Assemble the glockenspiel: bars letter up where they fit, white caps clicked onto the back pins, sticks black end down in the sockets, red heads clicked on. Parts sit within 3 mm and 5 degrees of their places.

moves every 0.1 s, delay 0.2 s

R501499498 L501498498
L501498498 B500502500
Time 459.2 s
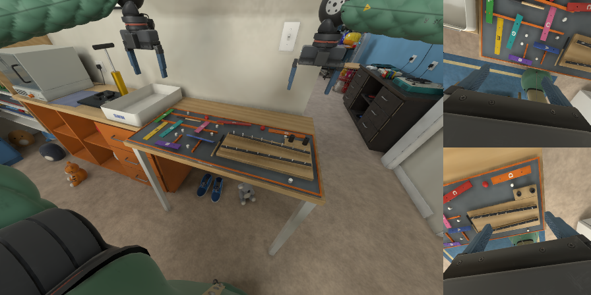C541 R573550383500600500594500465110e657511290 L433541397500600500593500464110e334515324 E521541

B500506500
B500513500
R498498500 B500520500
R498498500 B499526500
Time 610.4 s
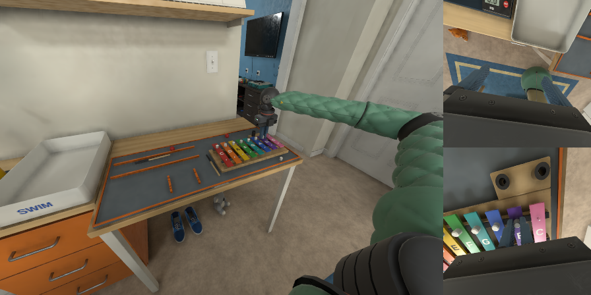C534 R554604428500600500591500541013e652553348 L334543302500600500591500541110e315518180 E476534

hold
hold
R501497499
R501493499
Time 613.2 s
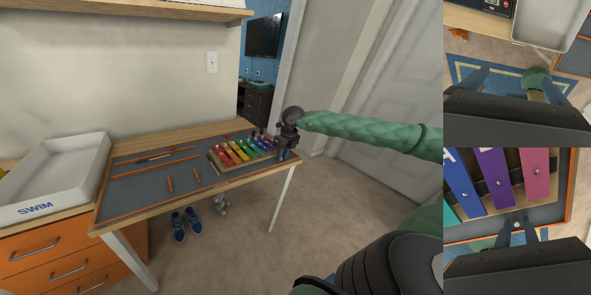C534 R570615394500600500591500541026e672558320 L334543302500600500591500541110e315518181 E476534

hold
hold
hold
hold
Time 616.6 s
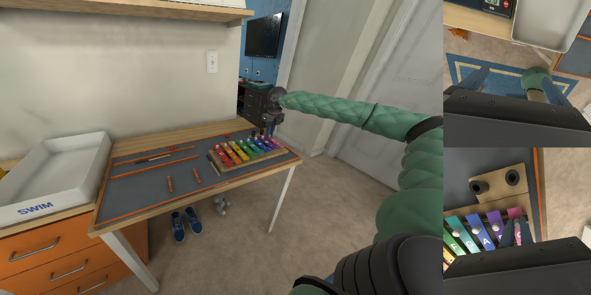C534 R564604432500600500591500541013e655554345 L334543302500600500591500541110e315518180 E476534

R500502499
R500499499
R500497499
R500496499
hold
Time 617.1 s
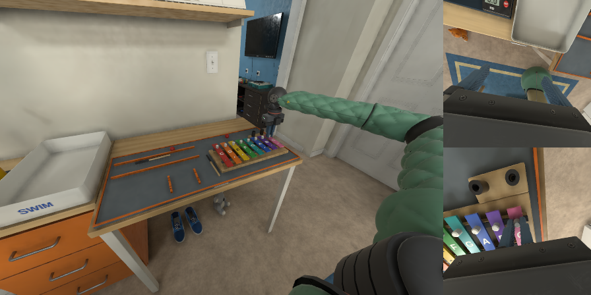C534 R564604432500600500591500541013e655554345 L334543302500600500591500541110e315518181 E476534

hold
R500498499
hold
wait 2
R500498499500500500510
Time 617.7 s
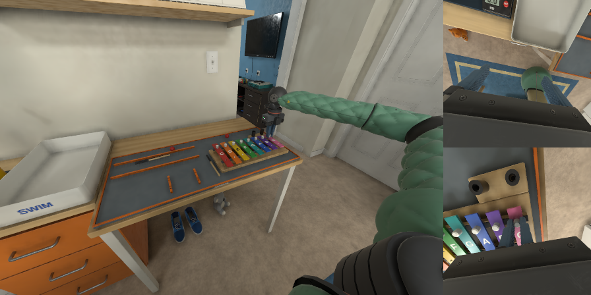C534 R564604432500600500591500541013e655554345 L334543302500600500591500541110e315518180 E476534

R500498499500500500507
hold
hold
R500497499
R500493499
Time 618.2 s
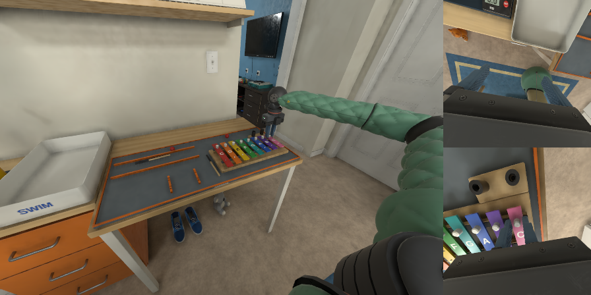C534 R564604432500600499591500541020e655554345 L334543302500600500591500541110e315518180 E476534

R500487499
R500481499
R497478497
R485479489502500500500
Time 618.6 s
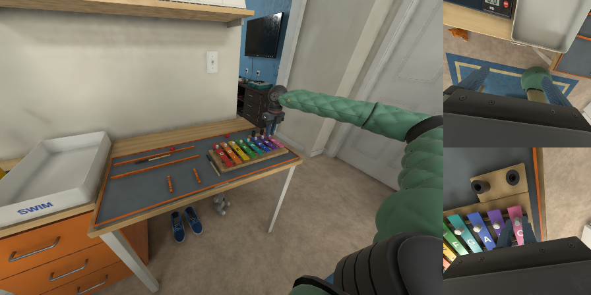C534 R564602432500600500591500541020e655553345 L334543302500600500591500541110e315518180 E476534

R471484480503500501500
R459493471504499502500
R451499466505499502496e490496511
R447502463506500503500
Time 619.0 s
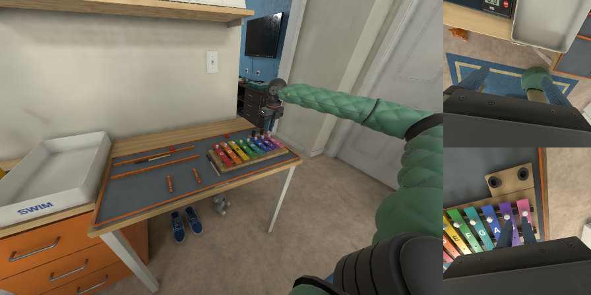C534 R558594428499600502591500541020e654552346 L334543302500600500591500541110e315518180 E476534

R446502463507500503500
R446504463507500504500
R446504464507499504500e481498520
R447504464507499504500e475495523
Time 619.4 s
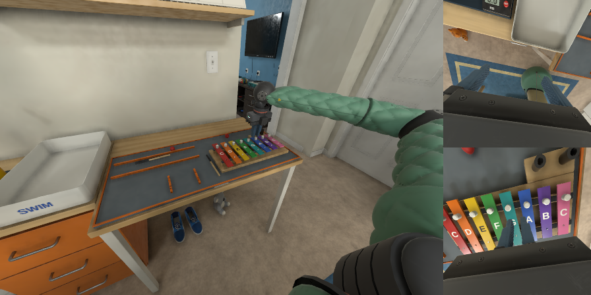C534 R537595414496599511591499541016e651551350 L334543302500600500591500541110e315518180 E476534

R447503464507500504500
R447503463507500504500
R448503464506499503500
R450507465505499503500e458498531
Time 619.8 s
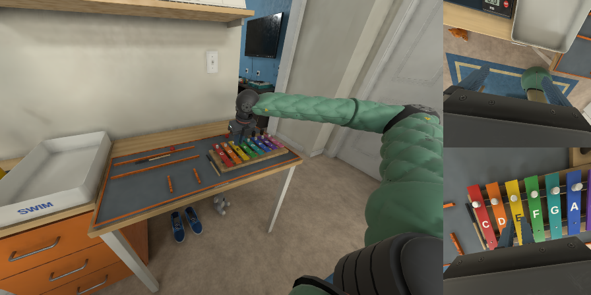C534 R514597399491597521591499542016e642550358 L334543302500600500591500541110e315518180 E476534

R454511469505500503500e458498529
R467515477504500503500
R480518485
R492511493501499501500
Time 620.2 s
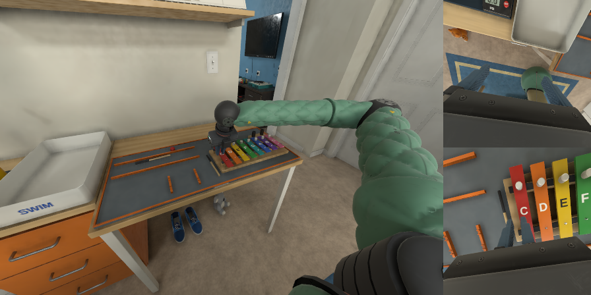C534 R493601385487595529591499542016e626549370 L334543302500600500591500541110e316518180 E476534

hold
hold
hold
hold
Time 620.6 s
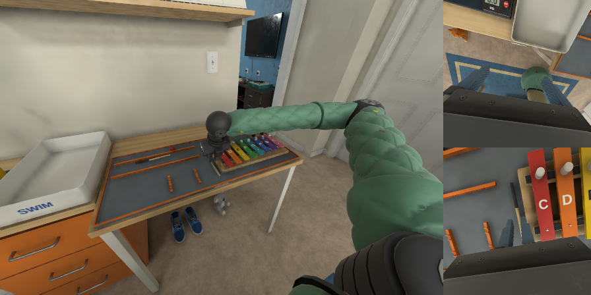C534 R488606381486594531590499543016e621551374 L334543302500600500591500541110e316518180 E476534

hold
R502500500
R503500500
hold
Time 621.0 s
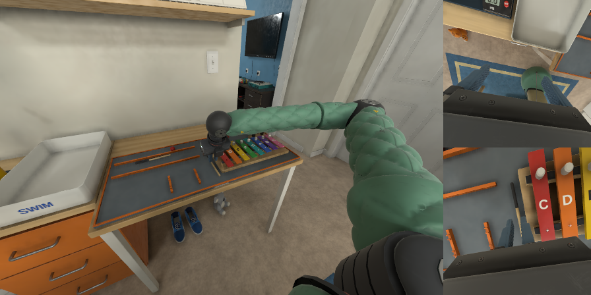C534 R488606381486594531590500543016e621551374 L334543302500600500591500541110e316518180 E476534

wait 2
R501500500
R501503500
R501505499
R501505499
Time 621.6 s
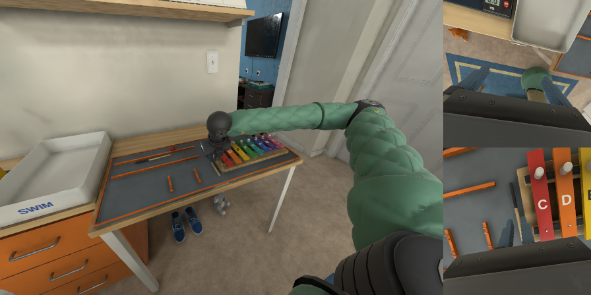C534 R488606381486594531590500543016e622551373 L334543302500600500591500541110e316518180 E476534

R501504499
R501504499
R501505499
R501505500
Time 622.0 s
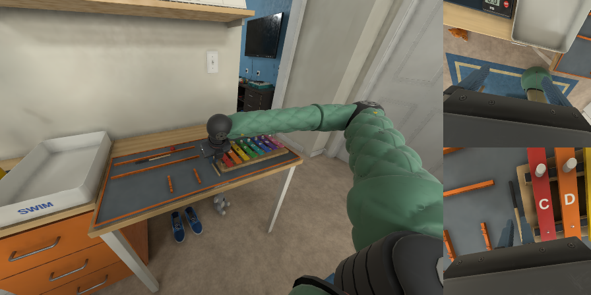C534 R488608381486594531590500543016e622552374 L334543302500600500591500541110e316518180 E476534

R501505500
R501504500
R501504499
R501505499
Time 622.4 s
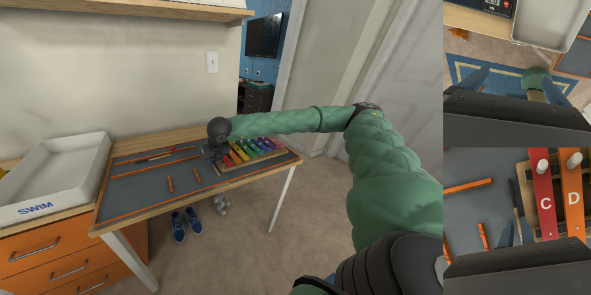C534 R488611381486594531590500543016e621553374 L334543302500600500591500541110e316518180 E476534

R501505499
R501505500
R501503500
hold
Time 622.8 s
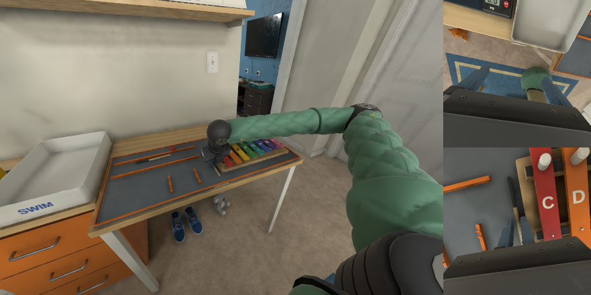C534 R488613381486594531590499543016e621554374 L334543302500600500591500541110e316518180 E476534

R501499500500500500484
hold
hold
hold
R501499499
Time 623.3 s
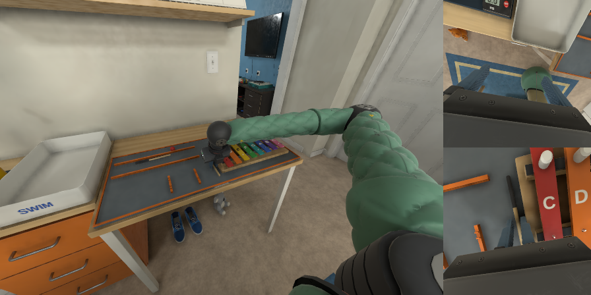C534 R488614381486594531590499543016e621555374 L334543302500600500591500541110e316518180 E476534

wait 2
R501495500
R501491500
R501486499
R502482500e501490500
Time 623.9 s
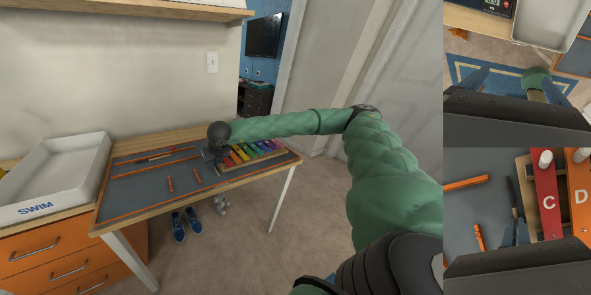C534 R488614381486594531590499543006e621555374 L334543302500600500591500541110e316518180 E476534

R507474505
R514466512
R526465524
R538470535499501500500
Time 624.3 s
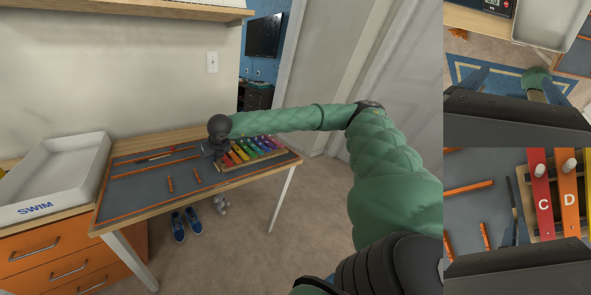C534 R489607382486594531590499543006e623551373 L334543302500600500591500541110e316518180 E476534

R546478542494506498500
R548484542489512496500e519495485
R543489536484518495500
R540490531480522494500
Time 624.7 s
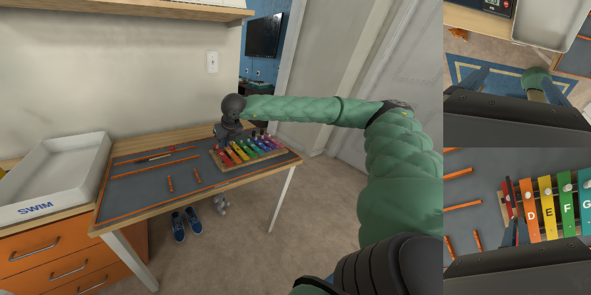C534 R503594395488595528592500540006e635549364 L334543302500600500591500541110e315518180 E476534

R535491526477523495500
R532491524476524497500
R530491522476524499500
R528491521476524502500
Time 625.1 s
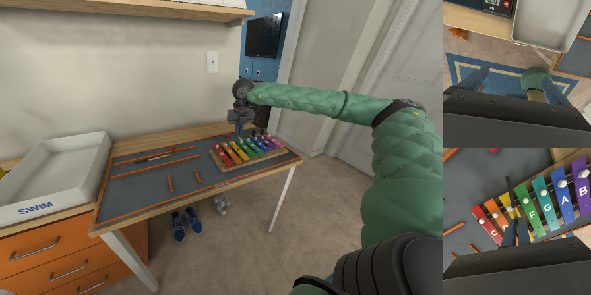C534 R519590409499600503599501512006e637547362 L334543302500600500591500541110e315518180 E476534

R526491521477524504500e499502501
R524491521478524506500
R522490521478523508500
R522489522478524510500
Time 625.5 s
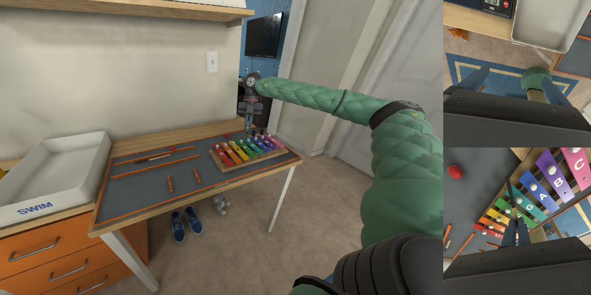C534 R531587418492595469597501476006e638548362 L334543302500600500591500541110e315518180 E476534

R523489523480524511500
R523488524481524513500
R523488526482524516500
R524487529484523517500e507508494
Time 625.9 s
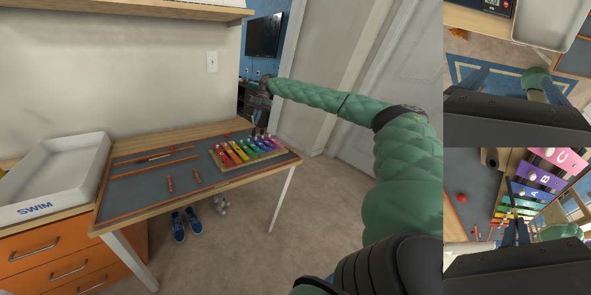C534 R540583428466579449583500445006e640551359 L334543302500600500591500541110e315518180 E476534

R527486533485524518500
R527487534487523518500
R525494530490519516500
R520499523494514512500
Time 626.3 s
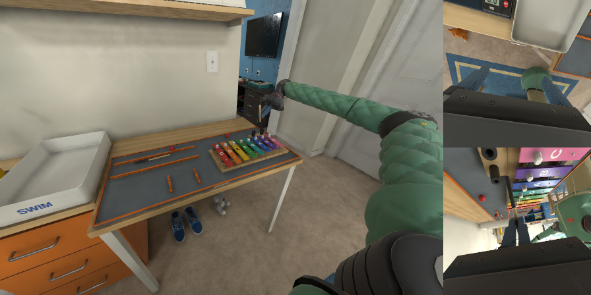C534 R550578440432553449560500420006e645555355 L334542302500600500591500541110e315518180 E476534

R511501513497508507500
hold
hold
hold
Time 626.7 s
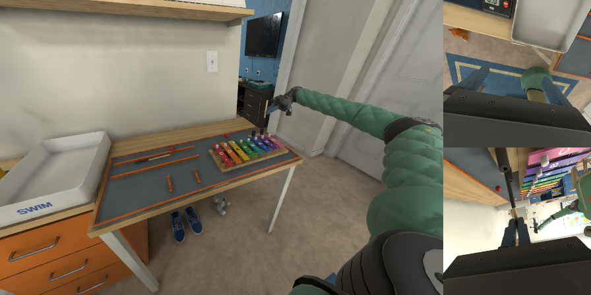C534 R559577451415534461541500409006e648559353 L334542302500600500591500541110e315518180 E476534

hold
hold
R499498498
R498497497
hold
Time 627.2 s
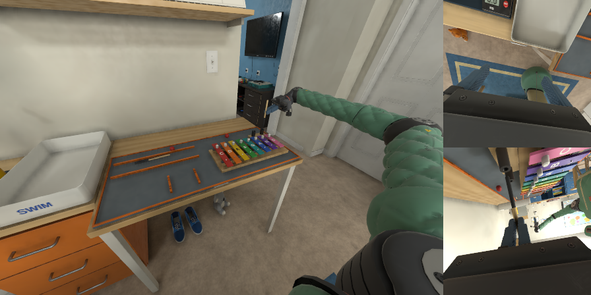C534 R559577451414534461541500409006e648559353 L334542302500600500591500541110e315518180 E476534

hold
hold
R499499499
R499501499
R499502499
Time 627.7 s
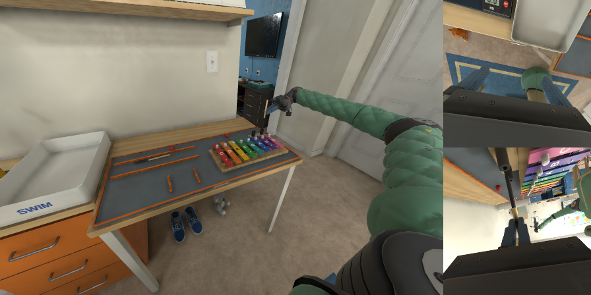C534 R558577451414534461541500409006e648559352 L334542302500600500591500541110e315518180 E476534

R499503499
R499504499
R500504499
R500504499
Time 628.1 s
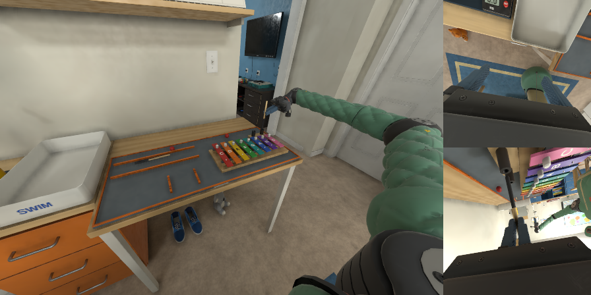C534 R558579451414534461541500409006e648559353 L334542302500600500591500541110e315518180 E476534

R500503499501500499500
R499503498
R499503498
R500504499
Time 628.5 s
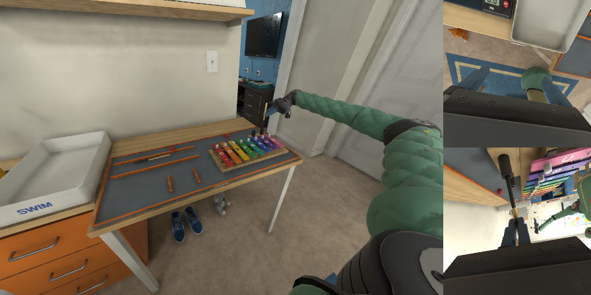C534 R558581451415535462541500409006e648560353 L334542302500600500591500541110e315518180 E476534

R500504499
R500504499
R500504499
R500504499
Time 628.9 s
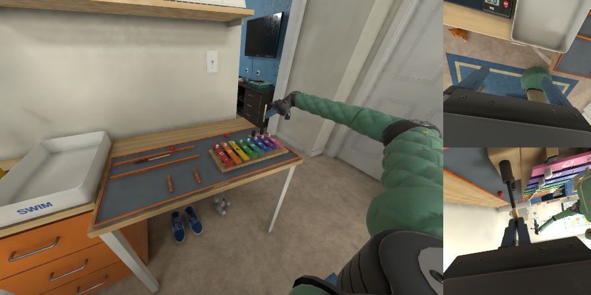C534 R558583451415535461541500409006e648560353 L334542302500600500591500541110e315518180 E476534

R499504499e496499503
R499504499
R499503498
R500505499
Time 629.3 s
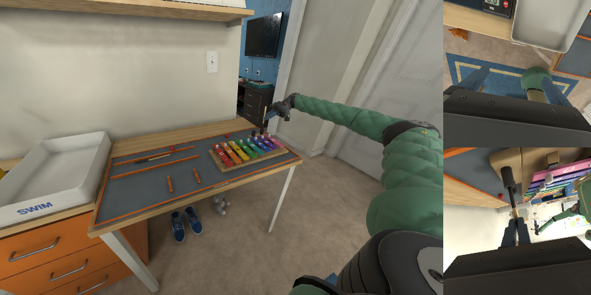C534 R558586451415535462541500409006e648561353 L334543302500600500591500541110e315518180 E476534

R500504499
R500503499
hold
hold
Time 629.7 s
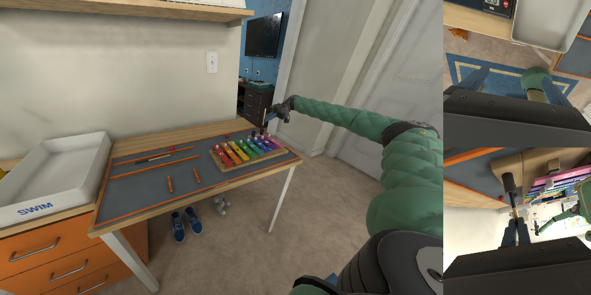C534 R558589451415535461541500409006e648561353 L334543302500600500591500541110e315518180 E476534

R499498499500500500519
hold
hold
hold
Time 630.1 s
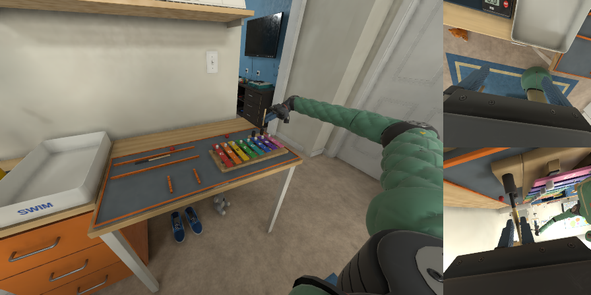C534 R558589451415535461541500409024e648561353 L334543302500600500591500541110e315518180 E476534

hold
R504492500
R509484502
R515474505
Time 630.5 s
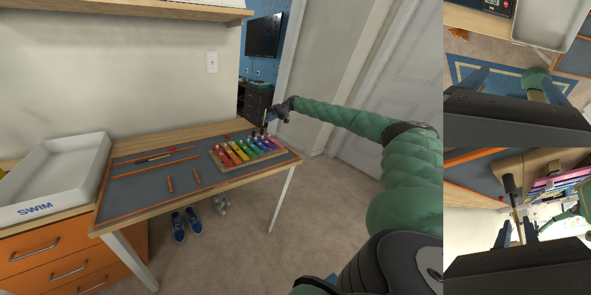C534 R558589451415535461541500409025e648561353 L334543302500600500591500541110e315518180 E476534

R518467507
R507456502501500499500
R489447495502500497500e494484505
R466456485502500495500e495485505
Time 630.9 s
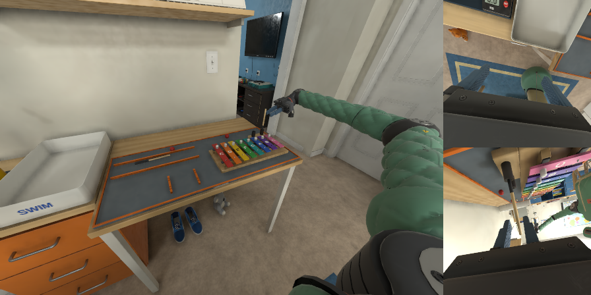C534 R564578454415535462541500409025e647560353 L334543302500600500591500541110e315518180 E476534

R449470478502500494490e493489507
R439490474503499494500e493494506
R437503474503499494500e491497508
R438511474503500493500e489498510
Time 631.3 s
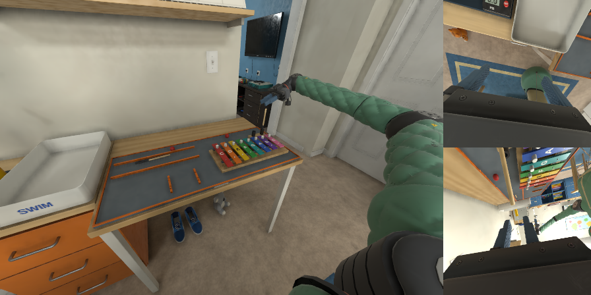C534 R549562447418542463541500409021e647553353 L334542302500600500591500541110e315517180 E476534

R440516474503500493500e486498513
R440517474504500493500
R438517474504499492500
R439519474504499492500
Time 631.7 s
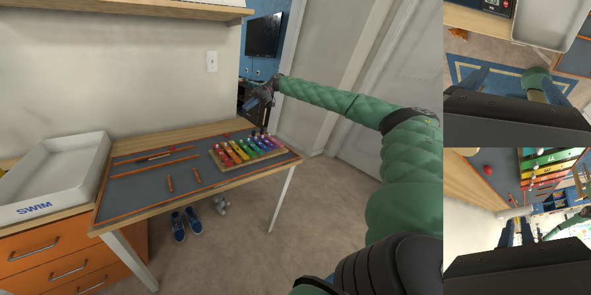C534 R523568437422552464542500409015e644552356 L334542302500600500591500541110e315518180 E476534

R440518474504500492500e471494523
R441518474504500492500e471492522
R440517474504500492500e465492525
R441517475504500492500e461492526
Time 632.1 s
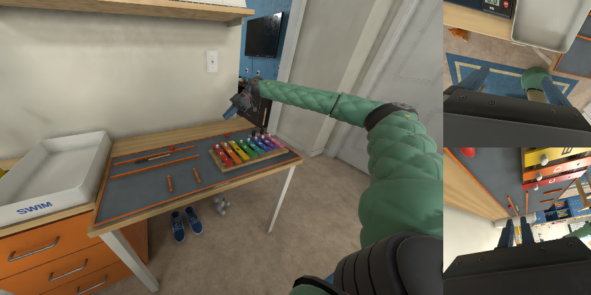C534 R498576426430563467543500410015e636550363 L334542302500600500591500541110e315517180 E476534

R442518475504500492500e458493526
R441517475504500492500e454490526
R441517475504500492500e449489526
R441518475504499493500e445489525
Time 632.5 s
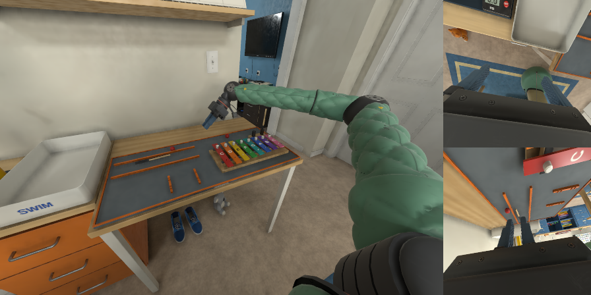C534 R473585416438573470543500410015e622547373 L334543302500600500591500541110e315518180 E476534

R440517475504499493500e443488523
R442517475503500494500e440490521
R442517475503500494500e437492519
R444516476503500495500e437493516
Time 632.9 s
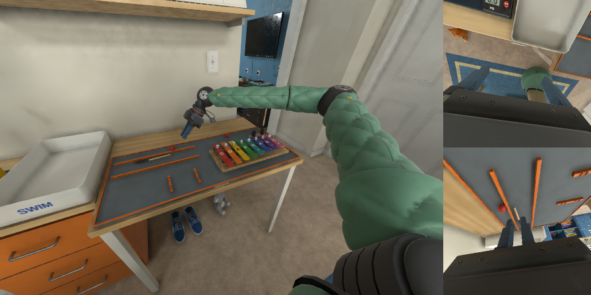C534 R448592405447581474544500410015e601541382 L334543301500600500591500541110e316518180 E476534

R444517476503500495500e436493513
R454517480503500496500
R468518486502500497500
R484512492
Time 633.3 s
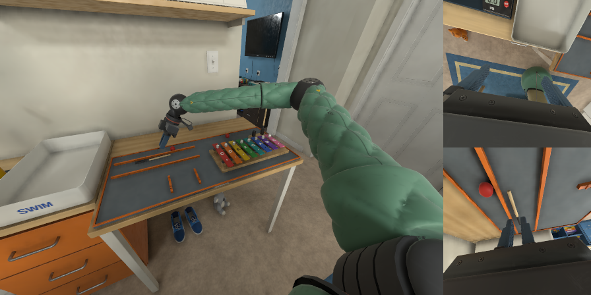C534 R424600395454585477545500410015e577536388 L334543301500600500591500541110e316518180 E476534

hold
hold
hold
hold
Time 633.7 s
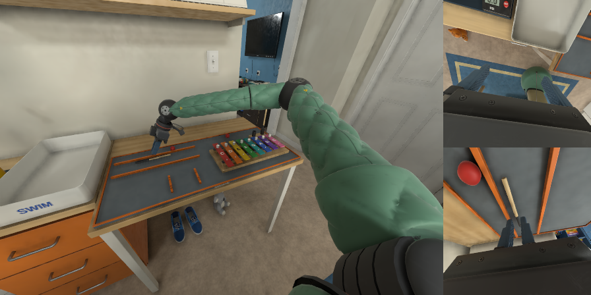C534 R418605392455587478545500410015e567537390 L335542301500600500591500541110e316517180 E476534

hold
R501499500
R502499501
hold
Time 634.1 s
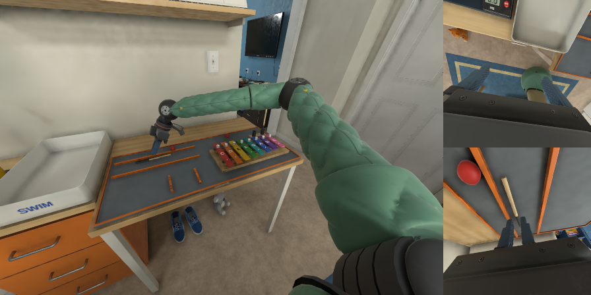C534 R417605392455587478545500410015e567537390 L334543301500600500591500541110e316518180 E476534

R502498500
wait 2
R501500499
R501502499
R501504499
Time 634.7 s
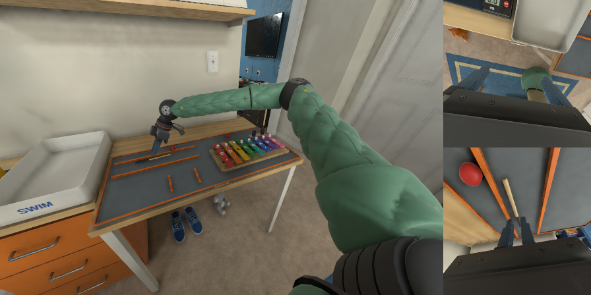C534 R418605393455587478544500410015e567537390 L334543301500600500591500541110e316518180 E476534

R501504500
R501505500500501500500
R501505499
R501505499
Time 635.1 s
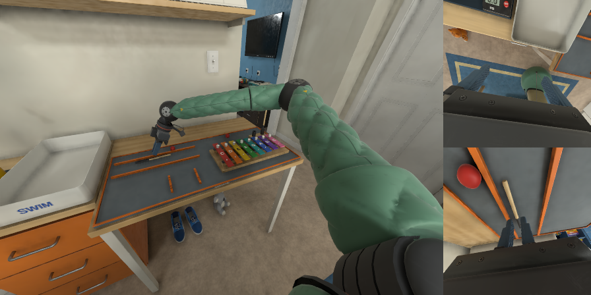C534 R418607393455587478545500410015e567538390 L334543301500600500591500541110e316518180 E476534

R501504499
R502504500
R502504500
R501505500
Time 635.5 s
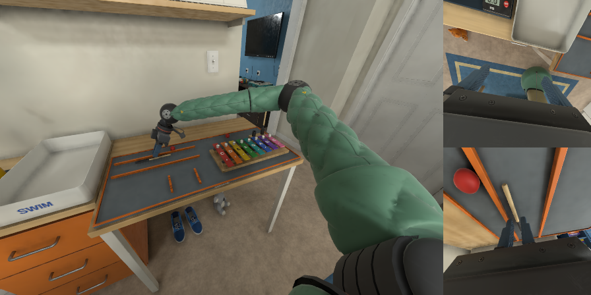C534 R418609393455587478544500410015e566539390 L334543301500600500591500541110e316518180 E476534

R501505499
R501504499
R501504499
R501503499
